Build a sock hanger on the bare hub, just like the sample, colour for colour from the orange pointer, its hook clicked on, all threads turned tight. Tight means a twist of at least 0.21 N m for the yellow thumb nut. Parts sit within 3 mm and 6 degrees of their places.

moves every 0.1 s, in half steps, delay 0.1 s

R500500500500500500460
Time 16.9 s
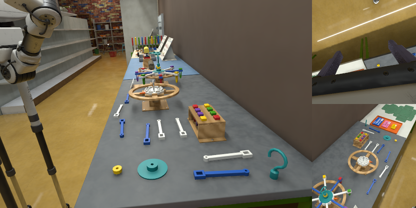C521 R358510361500600500505500600110e408485428

R508504504500492500460
R521510511500478500460e517512515
R545520525500456500500e534528528
R570530538500432500500e544524559
R587540550500414500460e545514589
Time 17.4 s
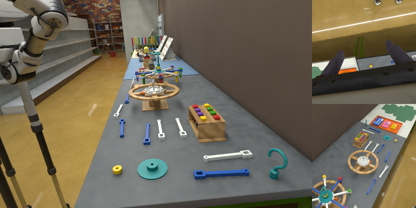C521 R364513364500600500482500598092e412488431

R595544556500404500460e546526593
R597548556500400500460e538526597
R599548554500400500500e524512604
R599548556500400500500e514508603
R597550558500400500500e518528591
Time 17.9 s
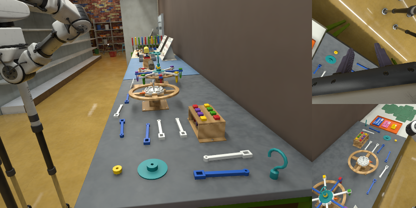C521 R390526378500600500412500548042e423493456

R599554556500400500500e513530585
R599556554502400500500
R597556556502402500500
R597556556500402500500e497526572
R599558556500400498500e502538564
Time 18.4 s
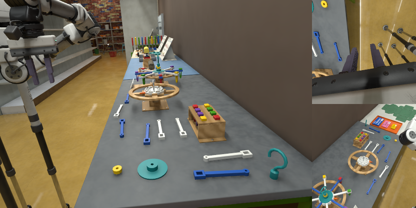C521 R416540393499600500408500460030e424497479

R599560556500400498500
R597560556500402498500
R595560556500402500500e489514545
R595562554500402500500e502540538
R597566554500402500500e504544532
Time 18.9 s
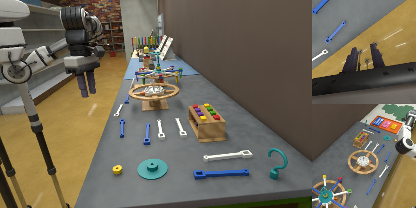C521 R441556408499600500476500403030e423504494

R595566554500404498500e500530526
R593566554502404498500
R593566554502404498500
R595568554500406498500
R593568552500406498500
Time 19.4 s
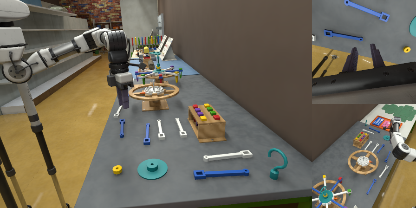C521 R467574422499600500560501420030e423512500

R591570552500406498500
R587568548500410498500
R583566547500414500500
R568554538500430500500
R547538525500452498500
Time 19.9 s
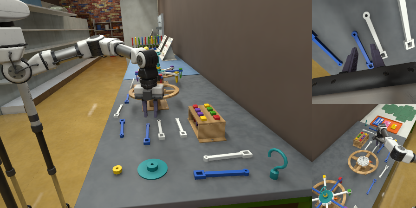C521 R490591435499600500599501489030e427520498

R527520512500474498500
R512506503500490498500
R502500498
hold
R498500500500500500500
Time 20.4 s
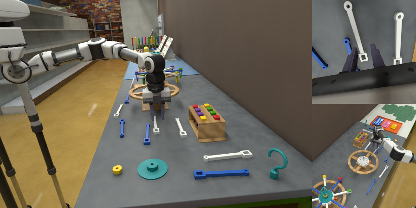C521 R495595438500600500600500506030e428524496

hold
hold
R495496512
R490494529
R483492555500498500500
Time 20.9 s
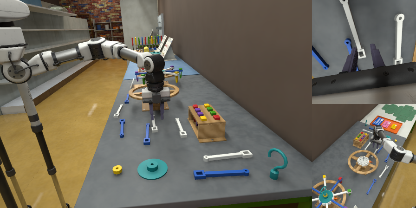C521 R494595439500600500600500506030e428523497

R476494569
R478498561
R485502541
R493504520
hold
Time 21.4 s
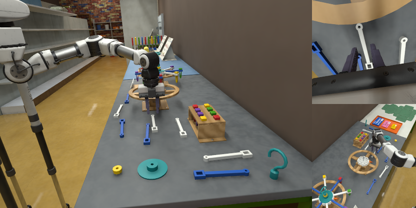C521 R489594453500600500600500507030e421521509

R500500502
hold
hold
R500506500
R500512500
R500522500
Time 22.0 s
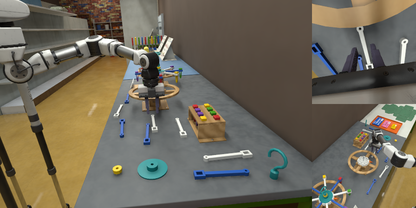C521 R489595453500600500600500507030e421521510

R500530500
R500532500502498500500
R500530500
R500522500
R500514500
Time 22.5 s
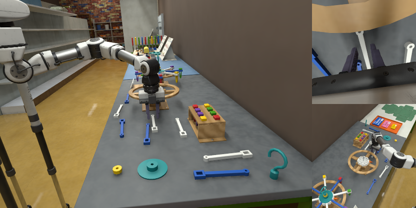C521 R489602453500600501600500508030e422524509

R500506500
hold
R500500500500500500470
hold
hold
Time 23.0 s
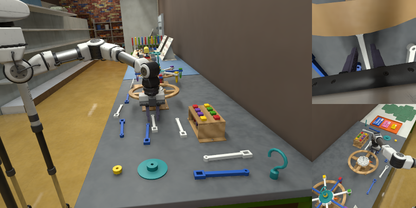C521 R489604453500600501600500508030e422525509

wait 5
R500500500500500500519
hold
hold
hold
hold
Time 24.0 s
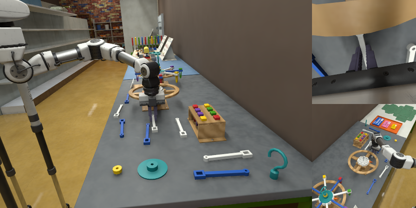C521 R489604453500600501600500508011e422525509

hold
hold
hold
R500496500
R500486500
R500472500
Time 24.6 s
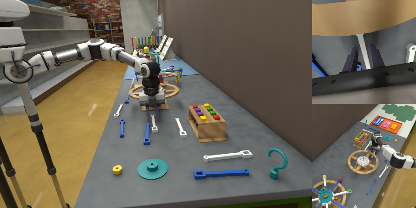C521 R489603453500600501600500508030e422525509

R500460500e494488506
R500462500
R500474500
R500486500
hold
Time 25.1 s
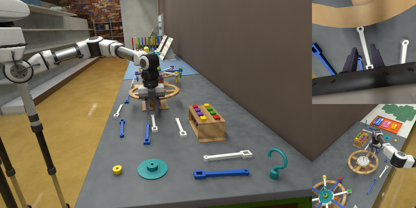C521 R489595453500600501600500508030e421522510

hold
hold
R500506500
R500512500
R502522500498502498500
R502528500
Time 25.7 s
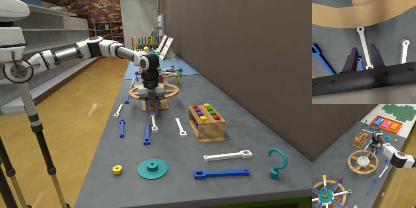C521 R489596453500600501600500508030e421522510

R500532500
R500530498
R500522500
R500514500
hold
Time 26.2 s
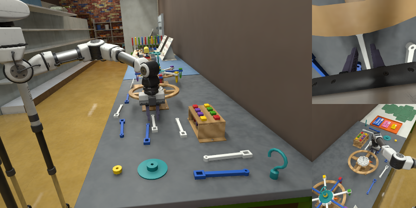C521 R490603453501600500600499507030e422526510

hold
R500500500500500500470
hold
hold
hold
hold
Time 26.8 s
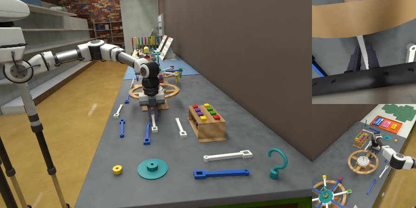C521 R489604453501600500600499507011e422526510

hold
hold
hold
R500500500500500500519
hold
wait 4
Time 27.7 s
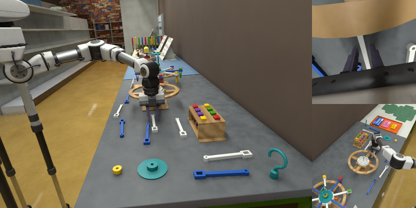C521 R489604453501600500600499507030e422526510

R500494500
R500486500
R500472500
R500462500
R500462500
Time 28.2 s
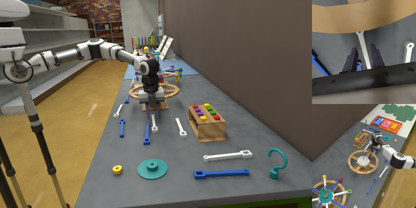C521 R489600453501600500600499507030e421525510

R500472500
R500486500
hold
hold
R500504500
R500510500
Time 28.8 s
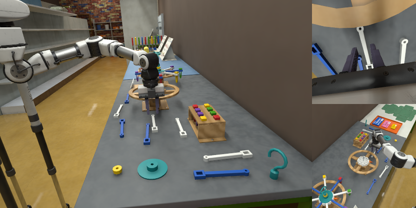C521 R489595453501600500600499507030e421522510

R500522500
R500528500
R500530500500500502500
R500528500
R500522500
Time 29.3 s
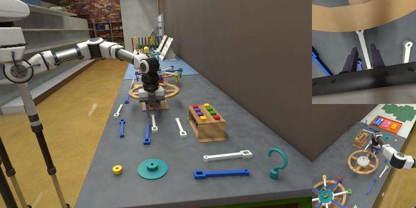C521 R489600453500600500600500507030e421524510

R500514500
R500506500
hold
R500500500500500500470
hold
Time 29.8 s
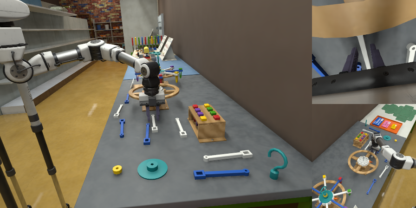C521 R489603453500600500600500507030e422526510

hold
hold
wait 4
R500500500500500500519
hold
hold
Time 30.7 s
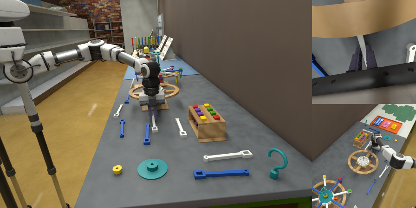C521 R489603453500600500600500507011e422526510

hold
hold
hold
R500496500
R500486500
R500472500
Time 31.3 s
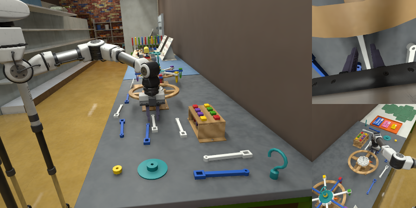C521 R489603453500600500600500507030e422526510

R500460500
R500462500
R500474500
R500486500
hold
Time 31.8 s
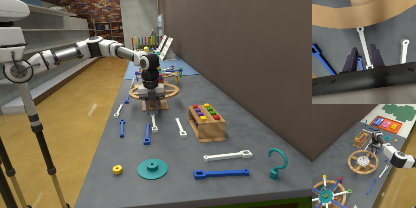C521 R489595453500600500600500507030e421522510

hold
hold
R500506500
R500512500
R500522500
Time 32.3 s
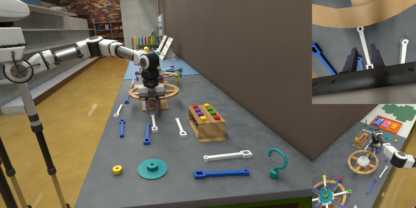C521 R489595453500600500600500507030e421522510

R500528500502502498500
R500532500
R500530500500500500500
R500522500
R500514500
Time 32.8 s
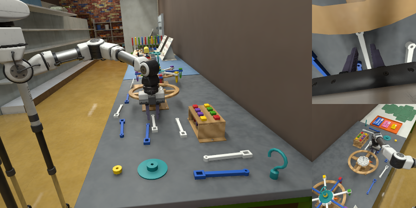C521 R489602453500600500600500507030e422525510

R500506500
hold
R500500500500500500470
R500500500
hold
hold
